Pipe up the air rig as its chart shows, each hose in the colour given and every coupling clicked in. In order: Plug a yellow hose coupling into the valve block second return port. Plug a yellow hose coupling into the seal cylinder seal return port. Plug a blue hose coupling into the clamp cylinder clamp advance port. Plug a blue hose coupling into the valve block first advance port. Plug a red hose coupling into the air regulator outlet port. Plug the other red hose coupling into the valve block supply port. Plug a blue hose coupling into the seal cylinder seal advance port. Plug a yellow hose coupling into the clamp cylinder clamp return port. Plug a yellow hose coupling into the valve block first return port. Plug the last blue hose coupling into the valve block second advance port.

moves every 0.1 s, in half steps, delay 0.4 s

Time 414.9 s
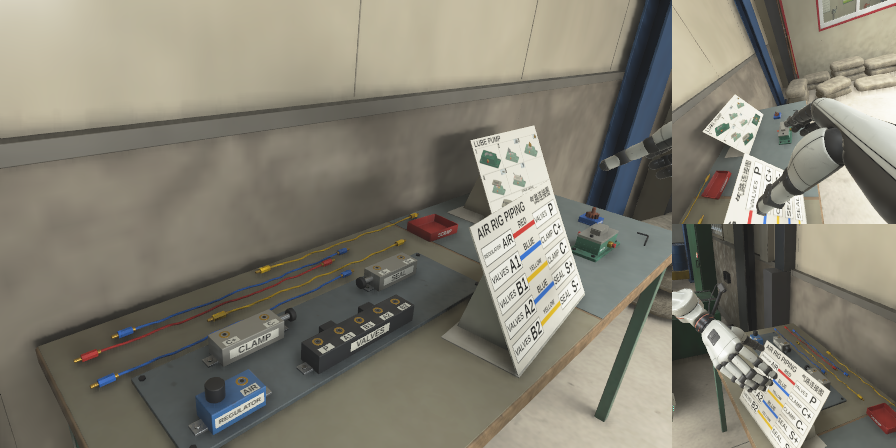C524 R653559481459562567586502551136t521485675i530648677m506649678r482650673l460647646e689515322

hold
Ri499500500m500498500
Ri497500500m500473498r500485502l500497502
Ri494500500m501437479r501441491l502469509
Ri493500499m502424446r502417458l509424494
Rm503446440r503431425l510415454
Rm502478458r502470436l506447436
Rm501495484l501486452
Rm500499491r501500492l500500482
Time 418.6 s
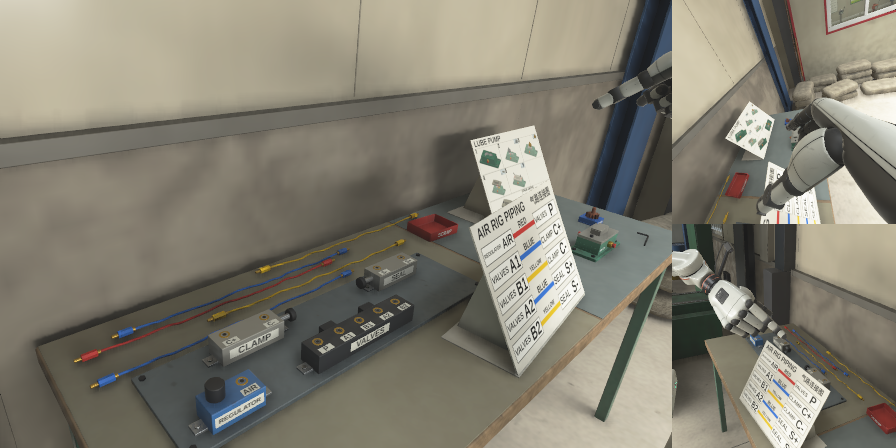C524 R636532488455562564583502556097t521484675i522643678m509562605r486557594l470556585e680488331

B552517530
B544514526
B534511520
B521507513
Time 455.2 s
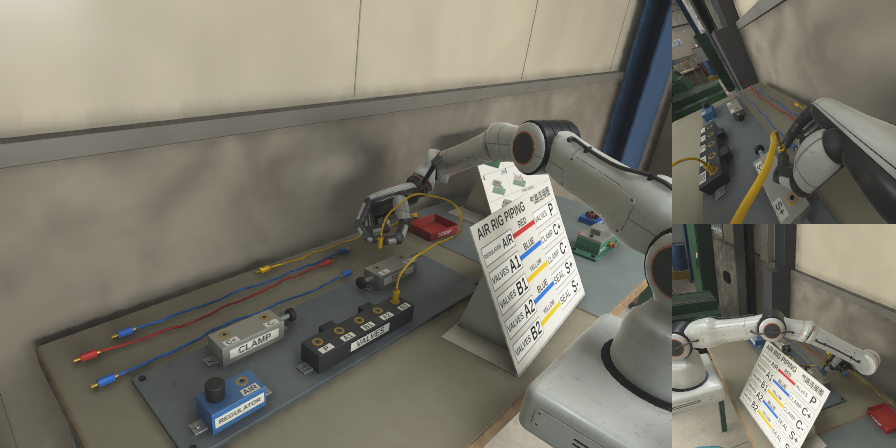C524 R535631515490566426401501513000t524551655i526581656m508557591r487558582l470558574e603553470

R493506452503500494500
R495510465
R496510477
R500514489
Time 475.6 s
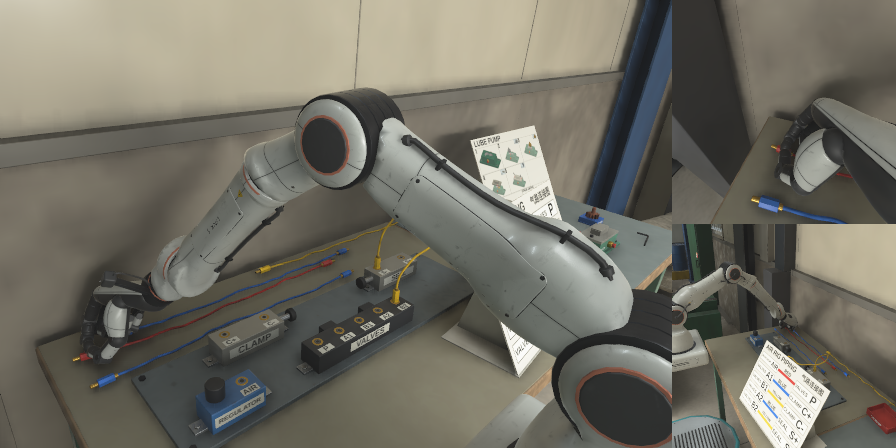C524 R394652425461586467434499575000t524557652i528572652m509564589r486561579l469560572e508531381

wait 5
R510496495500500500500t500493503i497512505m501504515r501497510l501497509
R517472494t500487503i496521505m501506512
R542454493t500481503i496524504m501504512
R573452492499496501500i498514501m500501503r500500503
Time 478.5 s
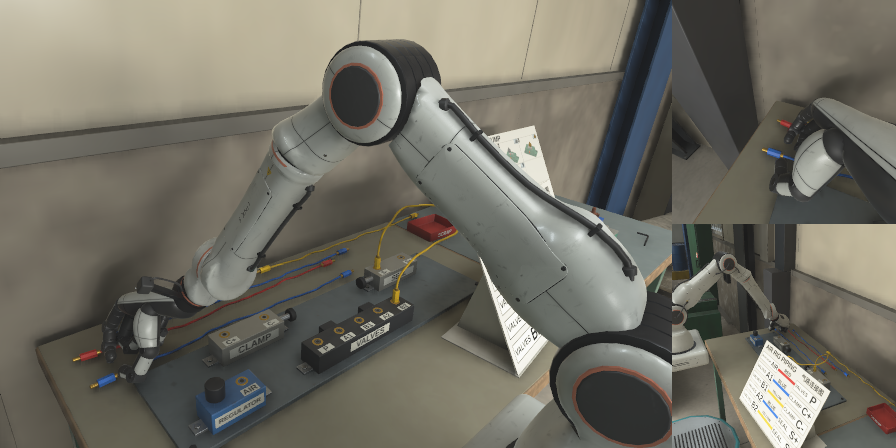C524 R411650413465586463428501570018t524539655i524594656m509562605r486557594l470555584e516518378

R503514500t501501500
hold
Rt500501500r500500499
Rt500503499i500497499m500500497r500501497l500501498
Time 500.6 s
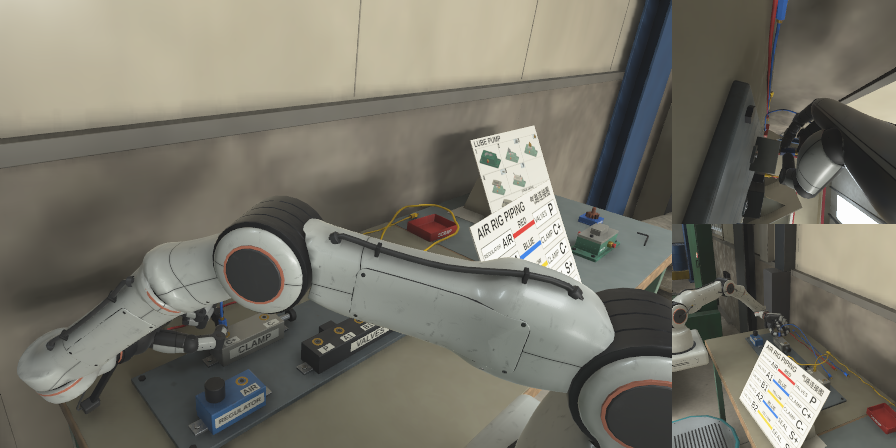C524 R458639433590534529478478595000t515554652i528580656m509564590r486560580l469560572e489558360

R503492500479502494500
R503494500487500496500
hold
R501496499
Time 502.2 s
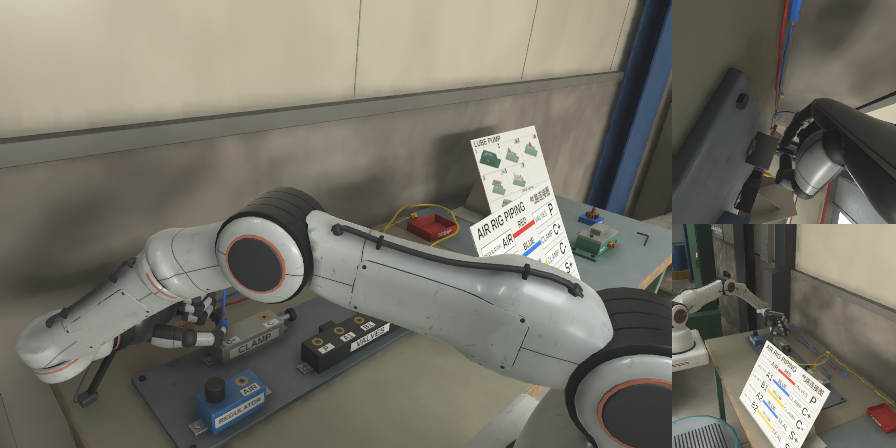C524 R458638433592532523477495597002t519550654i528583657m509564590r486560580l469560572e490555361

R506486500492500506500t501500500r500499506l501499505
Rt501500500m500500503l500501504
R503500500m500500502r500500503l501500503
hold
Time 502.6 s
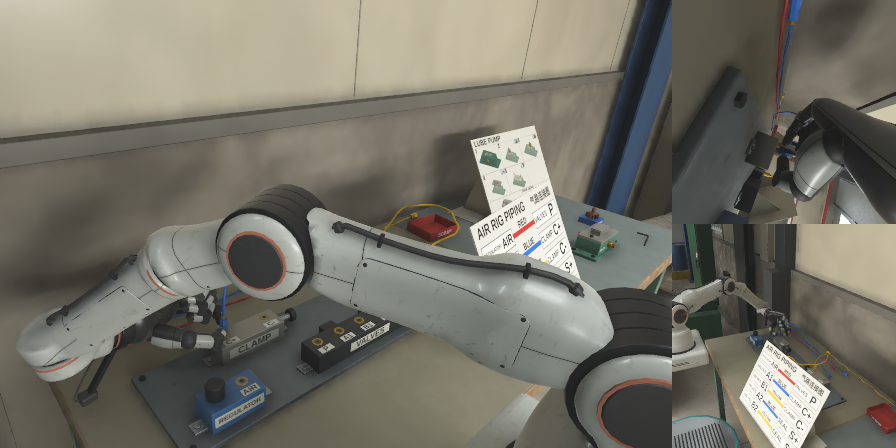C524 R458637433592533523477497597008t523545654i526588657m509562599r486558586l469556578e490554361

Rt500503500i500497500m500500501
Rt500505500i500494500
hold
Rt501503500i501494499
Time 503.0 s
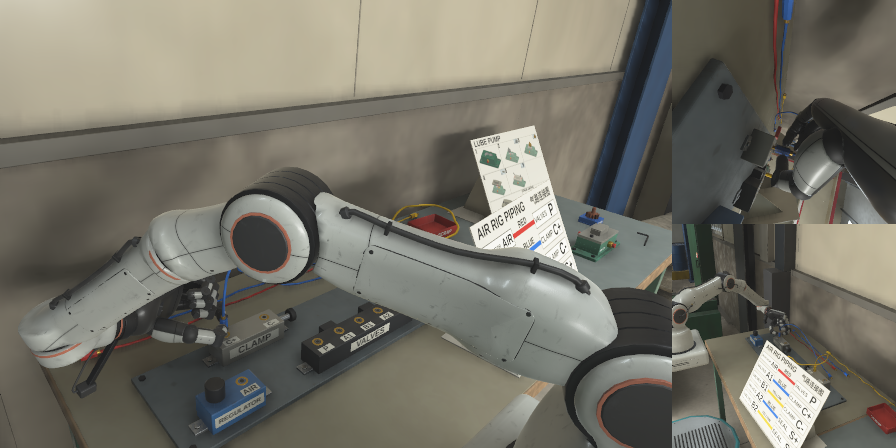C524 R458636433591536521477500597008t524546655i525588657m509561605r486557593l470556584e491550362

Rt500502500i500499499
Rt501501498i501495497l500500499
Rt501510494i502487493m500500496r500501496l500501497
Rt502518490i504480488r500500496l501500496
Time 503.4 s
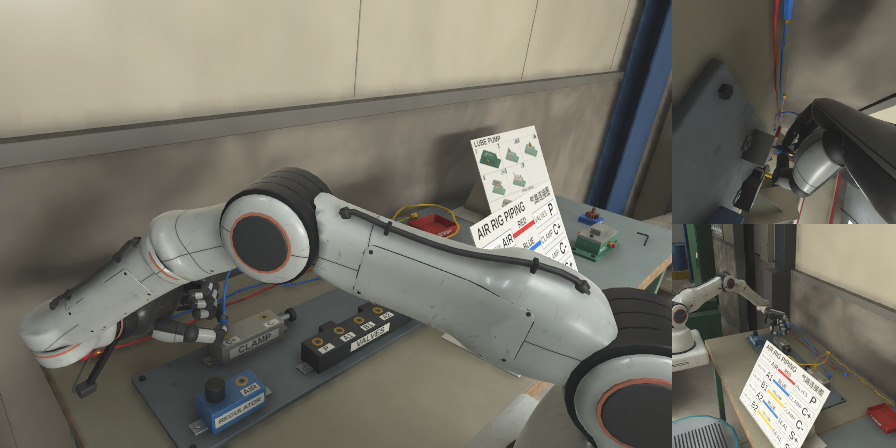C524 R458636433591536521477500597001t524550655i525584657m509561605r486557594l470555585e491550362

R503500500501500501500t502520490i504479488m500500495r500500496l501501496
R504504498509500505500t502521490i503479488m500500495r500500496l501501496
R504512496519500509500r500500496
R507518495522500509500m500500496r500501496l500501497
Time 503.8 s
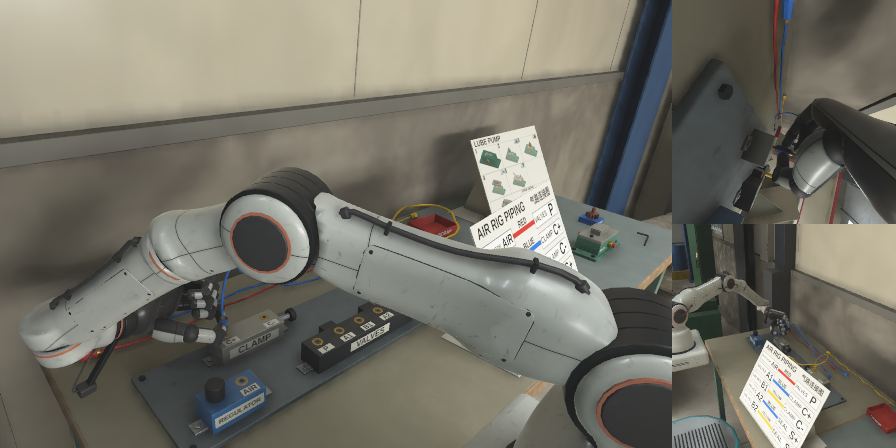C524 R458636433591536521477500597000t525551653i526581656m509561603r486558591l470556583e491550362

R508522497520500508500t506521489m500500496r499501496l500501497
R508520497514500505500t507520489i502479488m500500496r499501496l500501497
R508520497510500501500m500500496r499501496l500501497
R508520500
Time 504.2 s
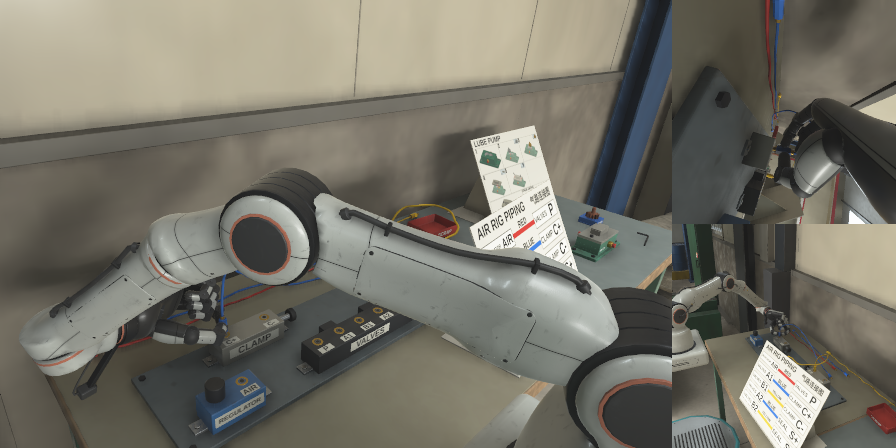C524 R458637433589539525478489597000t521552653i528580656m509561597r486557587l470557578e491550361

R508518500m500501497r500502498l500501498
hold
Rm500502498r500502498
hold
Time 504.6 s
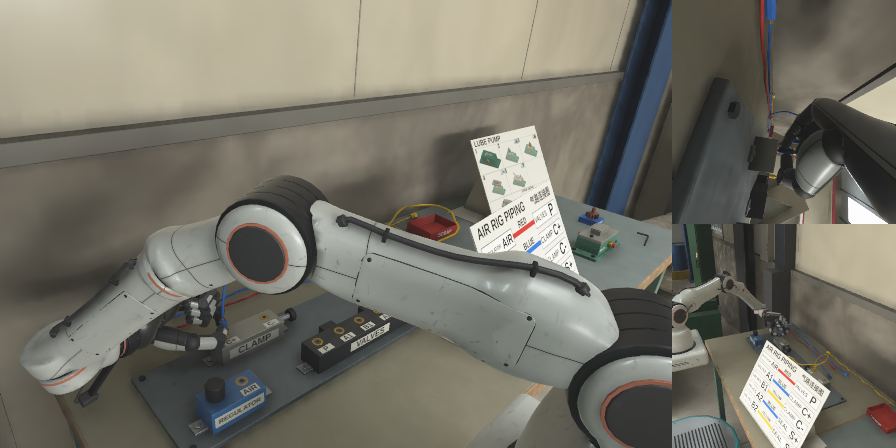C524 R458639433587540529478479595000t518553653i526580655m509562592r486558582l469559574e490552360

hold
R506504500493500496500
R504498501483500495500
R504494501479502494500
R503492500479502494500
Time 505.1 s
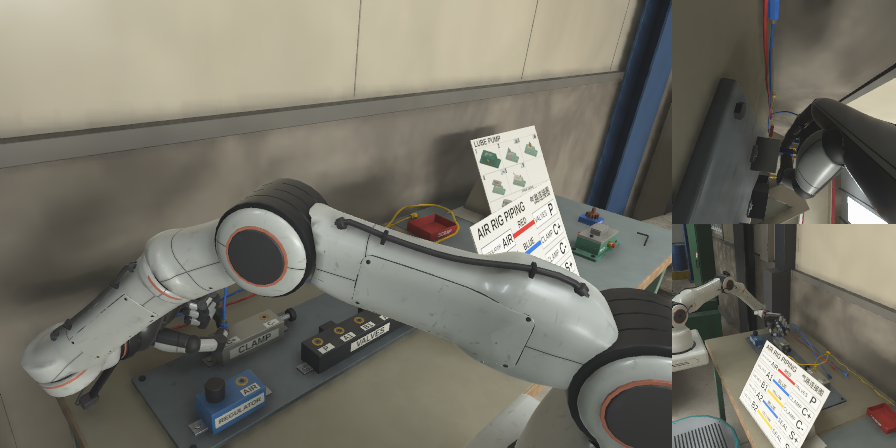C524 R458639433587540529478479595000t518552653i526580655m509564589r486561579l469559573e490552360

R503492500487500496500
hold
hold
hold
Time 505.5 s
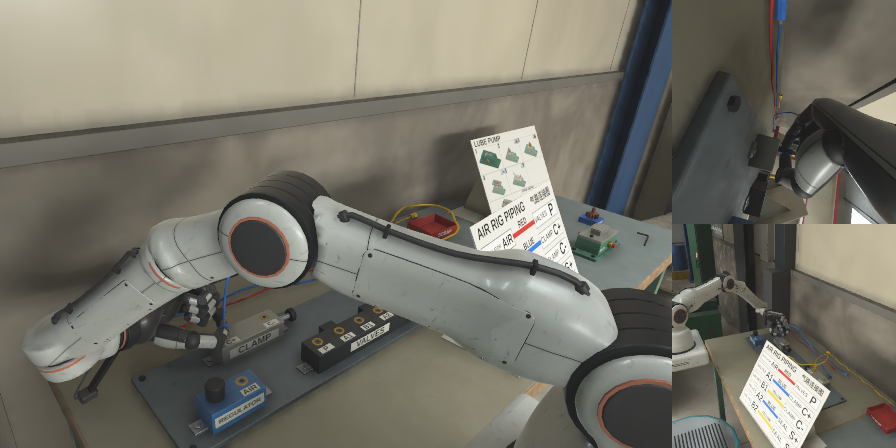C524 R458639433589540523478494597000t521552653i526579655m509564589r486561579l469559572e491550361

Rt504521489
R503498500t502511495i502489495
R503504500t501500500i500499500
R503508500t501499500i500501500
Rt501499500i500501500
Rt501498500i500502500
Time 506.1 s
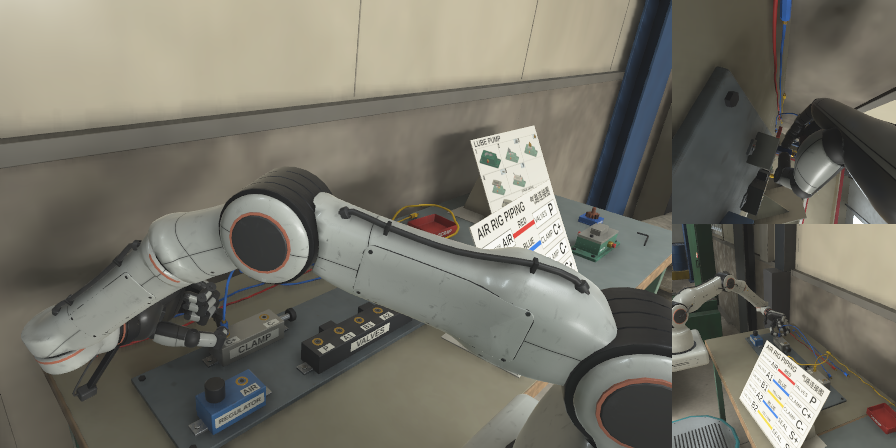C524 R458638433589539522478495597000t522552654i526579656m509564589r486561579l469559572e491550361

R506496500t500497500i500502500
R504494498t501490502i499510500m500499506r500500504l501498503
R503494500t501490501i498513500m500499508r500498505l500498504
R494494497t501494500i498510500m500499508r500497510l501497508
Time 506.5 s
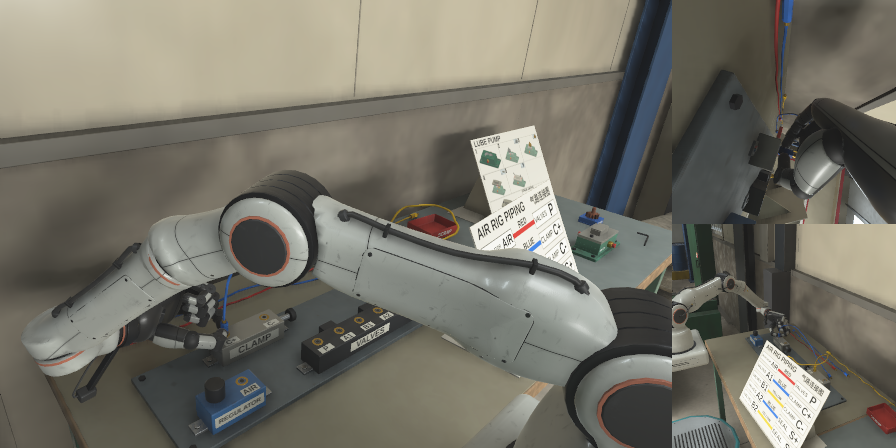C524 R458639433589540522478495597001t522550654i526581656m509564589r486561579l469559572e491551361

R480488495t501499499i499503500m500500509l500499505
R470482491t501500500i500499500m500499508r500500505
R467476491r500500503l501500502
R464468491r500500503l501500502
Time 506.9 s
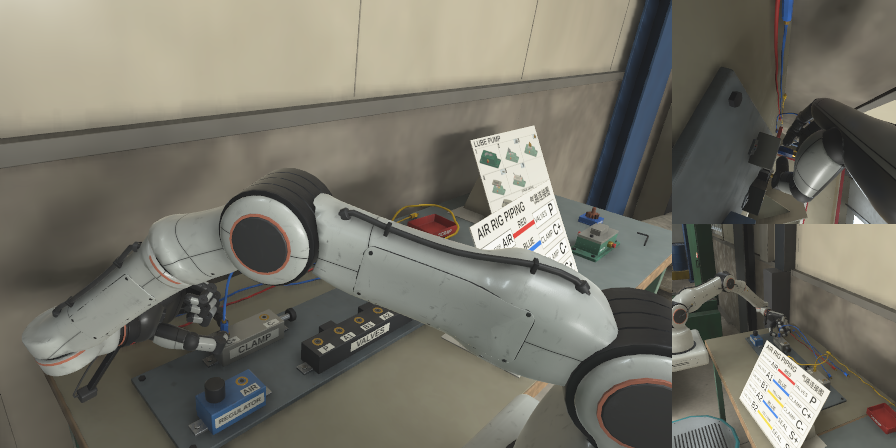C524 R458639433589540522478495597014t523541655i525591656m509563594r486560583l469558575e491550361

R460458490m500500501l501500502
R467440494499500501500r500500502l500500502
R487424502
R512418525499502504500l500499502
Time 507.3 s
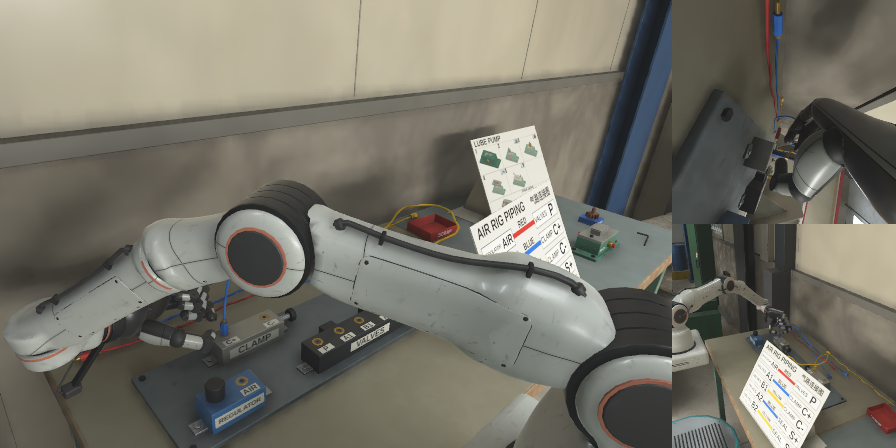C524 R452636431589540522478495597017t524540655i524594656m509561604r486558591l469556581e490554360

R533426552499506507500
R548438577498510509500
R553450584498510509500l501500500
R556456587498508509500
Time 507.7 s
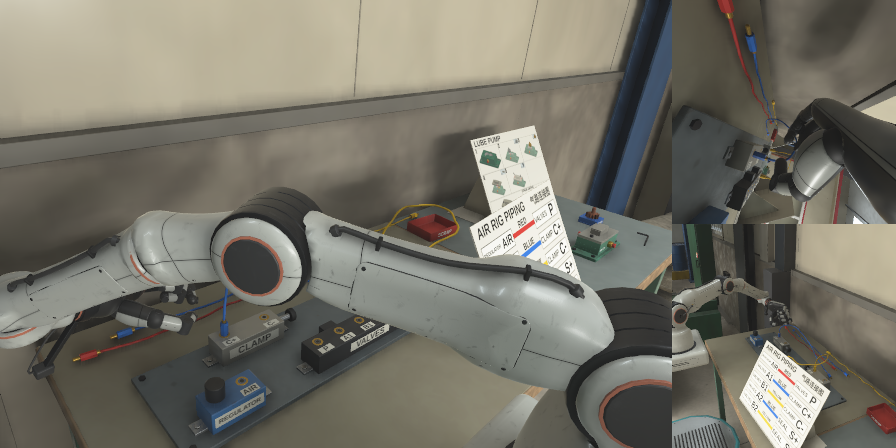C524 R446624430589540522478496597017t524540655i524594656m509561605r486557594l469556583e490553359

R557462586499506510500
R560464585499506510500
R560466585500506508500
R561470584502504510500
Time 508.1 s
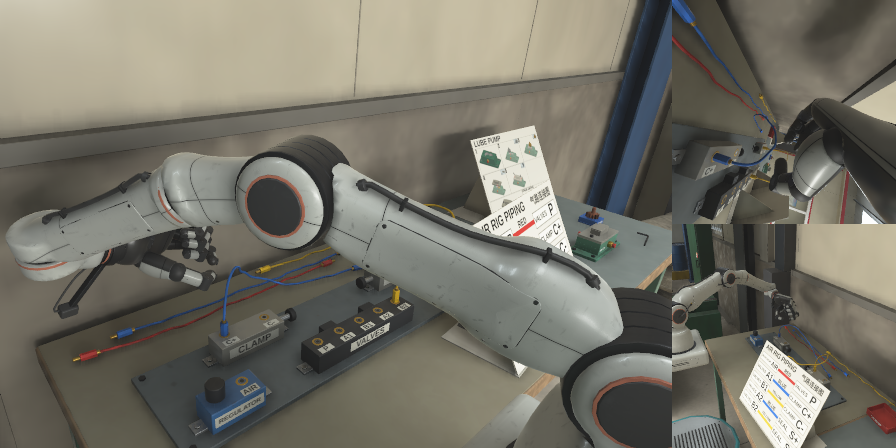C524 R454611444587546517483496599017t524540655i524594656m509561605r486557594l470555585e496541366

R563472583500504511500
R567472584500504511500
R568476585500502511500
R568478582503502511500
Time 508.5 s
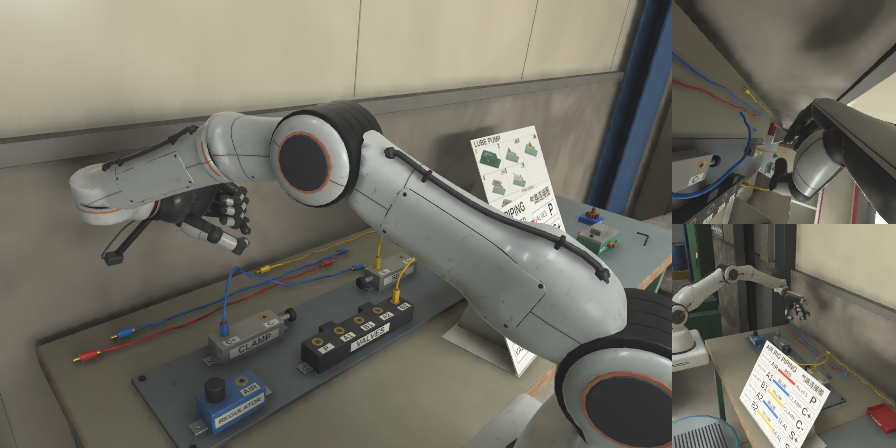C524 R466603463585552511489497599017t524540655i524594656m509561605r486557594l470556584e503533375

R568480579505502513500
R571486579505502513500
R575494581502502513500
R575504578502500513500
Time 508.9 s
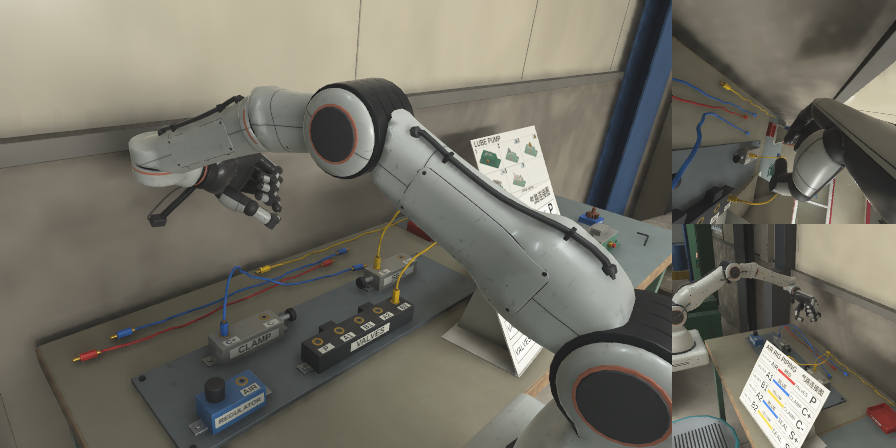C524 R481598484581559508493496600017t524540655i524594656m509561605r486557594l470555584e514527385

R574514576503500511500
R572530569503500511500
R570548562502500510500
R566562553500500508500
